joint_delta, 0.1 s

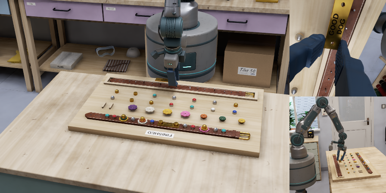R joints 3 34 124 2 35 -85, 413 -11 81, -23 3 -97, -96 16 23, 23. Torso joints 264. Camera 1890 63 888, -85 -11 -51, -11 99 -3

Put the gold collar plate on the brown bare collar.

R466499526524476512497
